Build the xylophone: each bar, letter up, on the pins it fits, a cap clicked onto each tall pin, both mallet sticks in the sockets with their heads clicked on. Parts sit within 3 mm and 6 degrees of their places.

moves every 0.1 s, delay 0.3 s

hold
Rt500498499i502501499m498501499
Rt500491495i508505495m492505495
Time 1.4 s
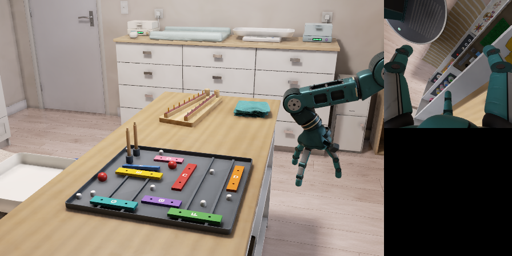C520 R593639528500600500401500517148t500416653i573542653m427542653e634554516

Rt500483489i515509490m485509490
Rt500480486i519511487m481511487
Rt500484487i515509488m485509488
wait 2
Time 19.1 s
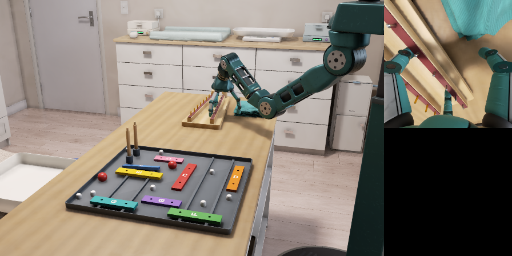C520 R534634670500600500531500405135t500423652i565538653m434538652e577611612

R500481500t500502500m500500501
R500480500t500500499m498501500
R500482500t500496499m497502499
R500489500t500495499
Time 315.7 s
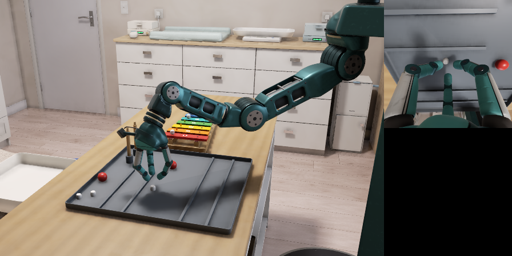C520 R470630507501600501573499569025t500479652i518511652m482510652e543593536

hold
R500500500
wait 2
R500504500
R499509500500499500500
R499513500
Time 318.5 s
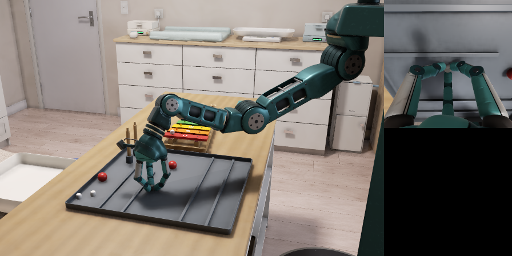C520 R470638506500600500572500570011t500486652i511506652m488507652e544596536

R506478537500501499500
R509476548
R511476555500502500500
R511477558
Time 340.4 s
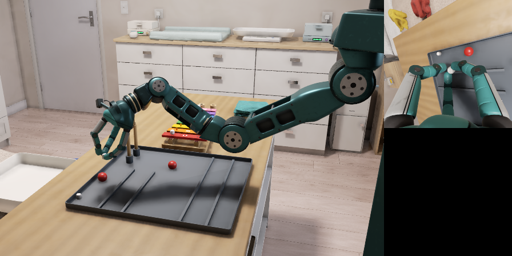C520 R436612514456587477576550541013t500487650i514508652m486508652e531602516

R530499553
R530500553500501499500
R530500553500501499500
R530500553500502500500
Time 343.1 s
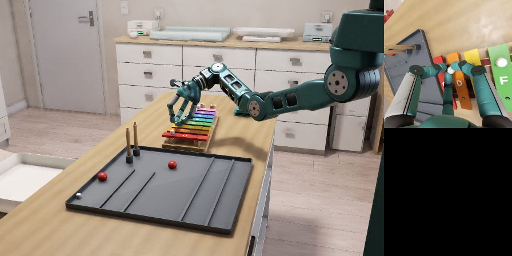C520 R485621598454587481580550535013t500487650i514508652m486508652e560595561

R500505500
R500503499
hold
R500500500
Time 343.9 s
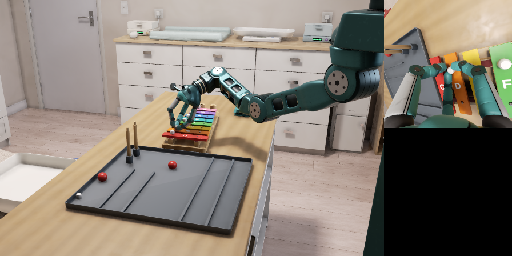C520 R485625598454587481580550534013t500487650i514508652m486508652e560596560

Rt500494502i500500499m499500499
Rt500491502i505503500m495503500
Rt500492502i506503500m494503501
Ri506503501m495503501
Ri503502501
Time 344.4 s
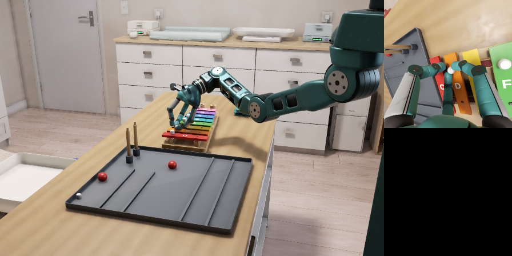C520 R485625598454587481580550534017t500484651i515508652m485509651e560596560

Rm499500500
hold
Ri499500500
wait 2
R499493499499499500500
R498485497499498500500
R496477494500491500500
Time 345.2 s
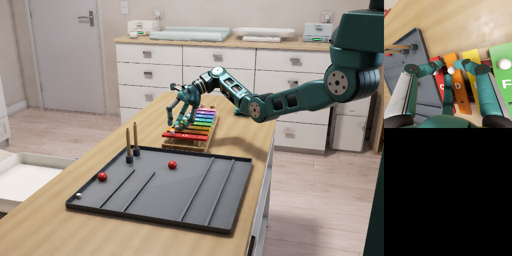C520 R485625598454587481580550534029t500478652i520512653m480512652e560596560

R494472492500482500500
R498467482500476500500
R506466468500472500500
R505472470505473502500
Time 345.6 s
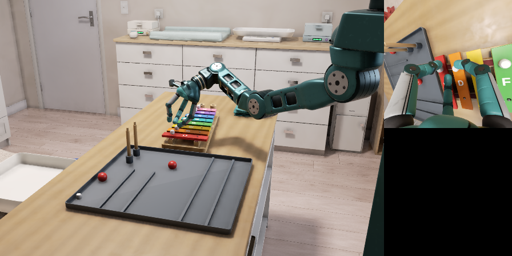C520 R484619596455587477577550539029t500478652i520511653m480512652e558591562

R498480484512477507500
R489489500519482512500
R482494511524485515500
R479494515526486515500
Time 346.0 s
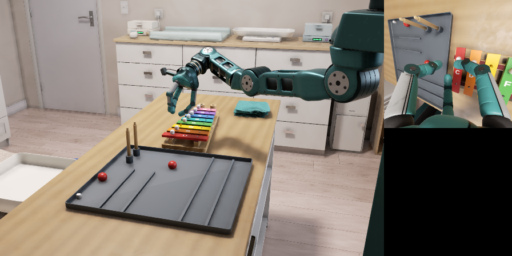C520 R484605586466587465556549567029t500478652i520511653m480512652e552574565

R478492515526486514500
R477490511527485513500
R476488508528483512500
R475489503527482509500
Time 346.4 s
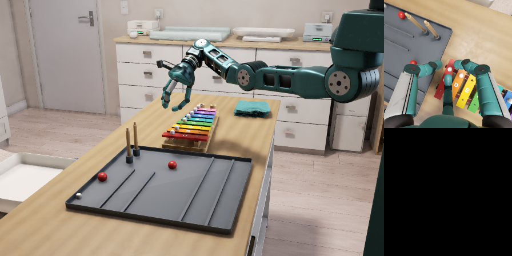C520 R477602589455588485529530591029t500478652i520511653m480512652e549569563

R474488498527481506500
R472489491527480504500
R471491484527479502500
R471495477526479499500
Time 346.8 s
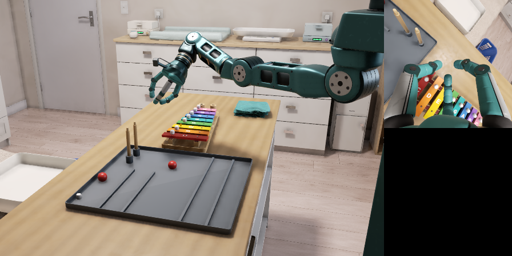C520 R467597593441581506502494600029t500478652i520511653m480512652e544565560

R471499471526479497500
R472502466525478495500
R474505463525478493500
R477504461525478492500
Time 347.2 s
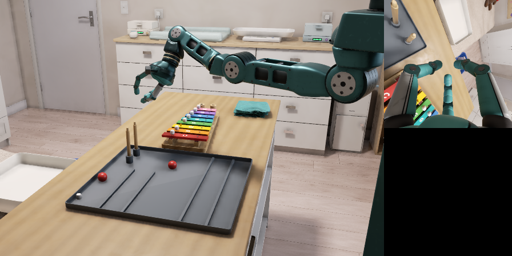C520 R454593588435574518473456586029t500478652i520511653m480512652e536560551

R479504459524478491500
R481501459524479491500
R484499459524479491500
R487498460524479490500
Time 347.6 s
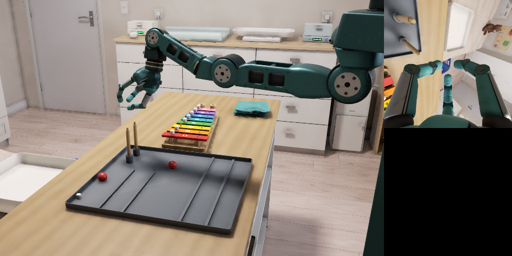C520 R443595572435572523444434550029t500478652i520511653m480512652e526561537

R490495461524479489500
R493493462524479488500
R496492463523479487500
R499491466522479486500
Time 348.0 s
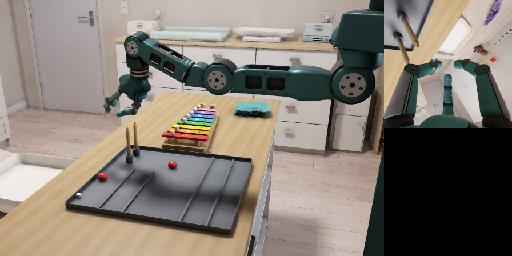C520 R435595554437572528426433504029t500478652i520511653m480512652e519561521

R502490469521479484500
R506491473520480482500
R509492476519480481500
R513495480517481478500
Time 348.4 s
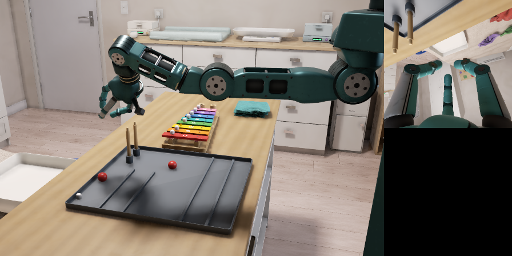C520 R433592539441573534421455459029t500478652i520511653m480512652e516561505

R516498483515482476500
R520499487513483474500
R523501490511484473500
R524500492509485471500
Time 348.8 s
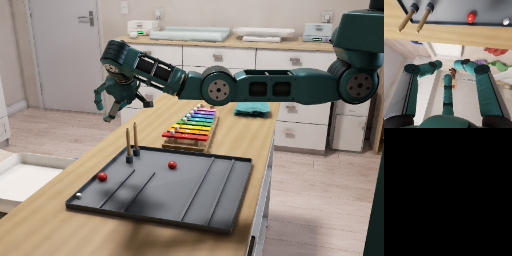C520 R437588528453579539431494428029t500478652i520511653m480512652e516560494

R526500494508486470500
R527499496507487470500
R526499497506487470500
R506504493504482477500
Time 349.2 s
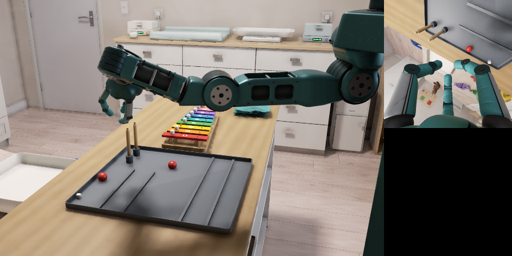C520 R447588523477587544455530416029t500478652i520511653m480512652e516561489

R479514486502475489500
R461521481501470497500
R455525480500469500500
R455528481500468501500
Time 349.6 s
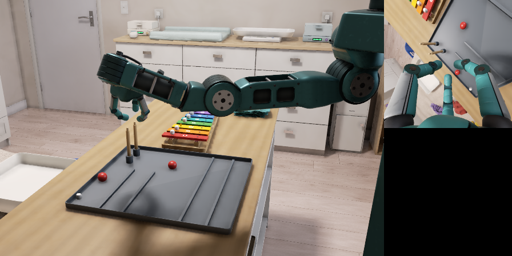C520 R456589521502587549492549413029t500478652i520511653m480512652e517564485

R456530482499468501500
R459531482499467501500
R462533482499466502500
R470536483498466502500
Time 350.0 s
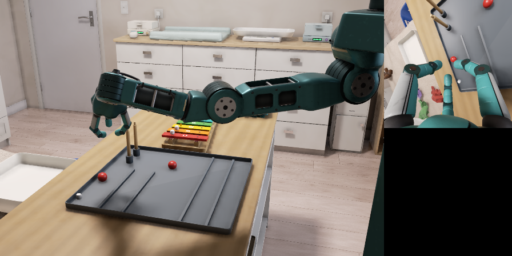C520 R438599513483587547532550419029t500478652i520511653m480512652e518569482

R481538485498466501500
R488536487499469501500
R492532489499473502500
R494525491499481502500
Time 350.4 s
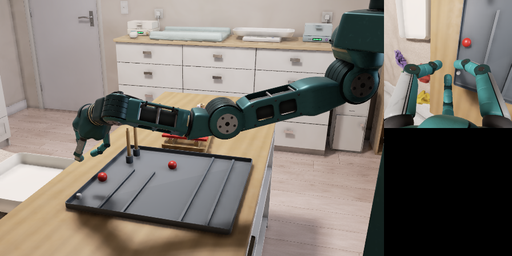C520 R422613505464587533566549444029t500478652i520511653m480512652e520581485

R496518495499490501500
R498510497499496500500
R499506499499498500500
R500503499
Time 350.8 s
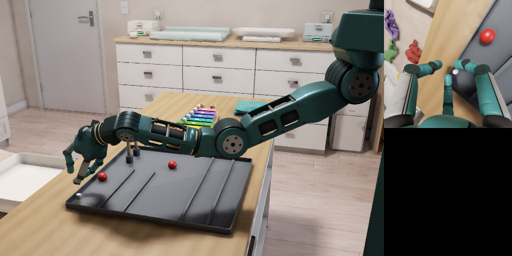C520 R418627500453587516582550473029t500478652i520511653m480512652e525595490

hold
hold
hold
R500503498
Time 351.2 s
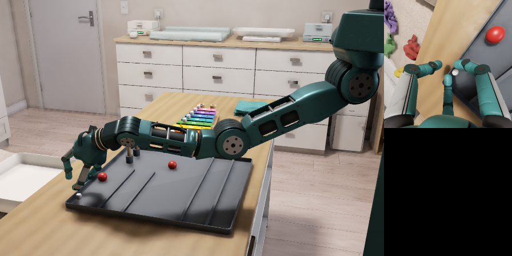C520 R417630499452587514584549476029t500478652i520511653m480512652e525595491

R501506495
R502508492
R502510492
R501511494
R500510497t500502500i497498500m502499500
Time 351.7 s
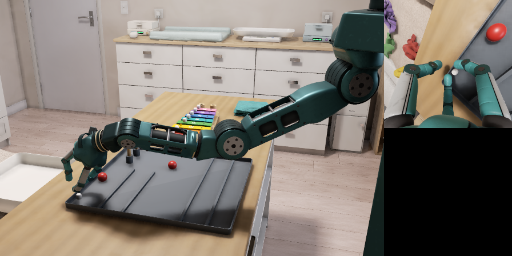C520 R417631498452587513584549476029t500478652i520511653m480512652e525596491

R500508499t500508500i492496500m507496500
R500506500t500510500i495497500m509495500
Rt500505500i495497500m504498500
Rt500502500i498499499
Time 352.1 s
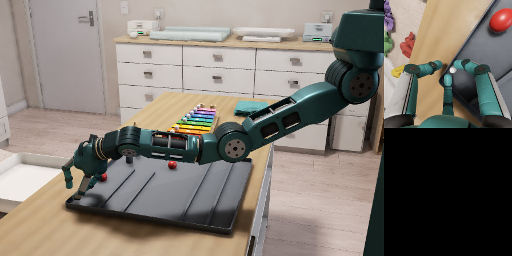C520 R418636495452587513584549476028t500478652i519511653m480511652e526597489

Rt500501498i494497497m504498497
Rt500505497i490494495m508495495
R500501500
Rt500503499
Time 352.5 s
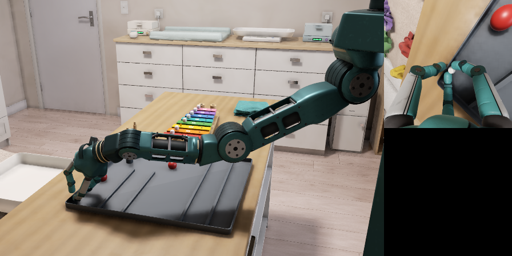C520 R418637495452587513583550476016t500486652i515508653m485509653e526597489

hold
hold
hold
R501499500
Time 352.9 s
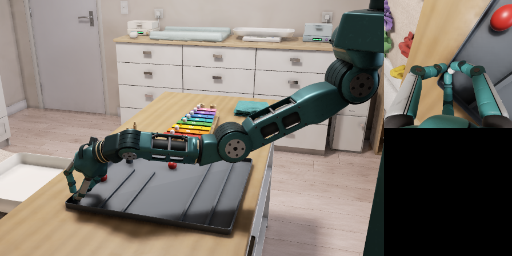C520 R418637495452587513583550476012t500489650i513508652m486508652e526597489

R501497500
R500495500m508495496
R499492500
R499491500
R500493500
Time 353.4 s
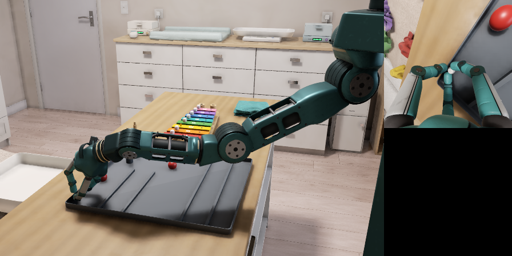C520 R418637495453587513584549476011t500490650i513507652m486508652e526597489

hold
R500498500
hold
hold
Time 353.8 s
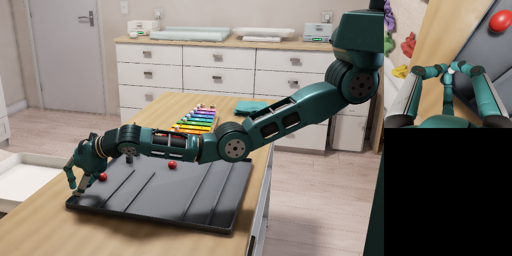C520 R418634495452587513584549476011t500490650i513507652m486508652e526597489

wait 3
R504495507500501500500
R509488514500503500500
R515481524500507500500
R519474531500510500500
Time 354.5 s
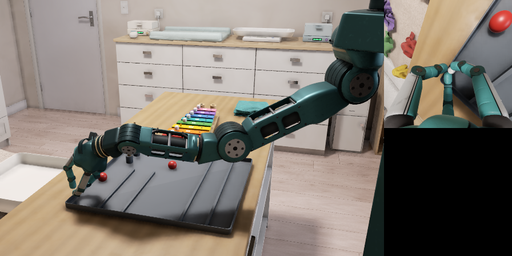C520 R418633495452587513584549476011t500490650i513507652m486508652e526597489

R523468537500513500500
R525465542501515500500
R526464544501516499500
R527464544500518499500
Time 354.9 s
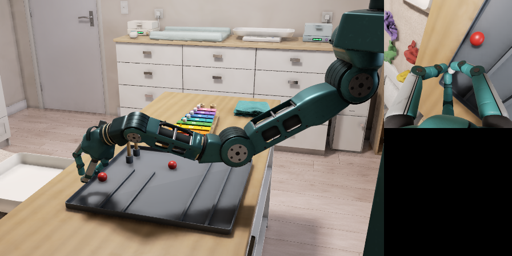C520 R424626505453587518581550468011t500490650i513507652m486508652e528602492

R527466545500519500500
R528470547500519500500
R529477549500520499500
R530484551500520499500
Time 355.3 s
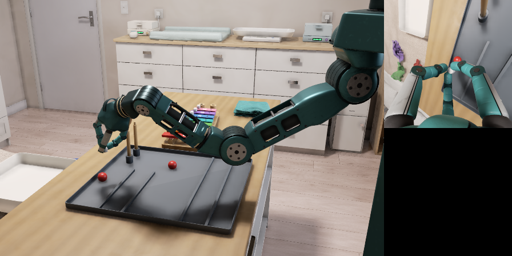C520 R435610523459587528571550450011t500490650i513507652m486508652e529602497

R531491552501520499500
R531496553501520500500
R531499553500520500500
R532500553500520499500
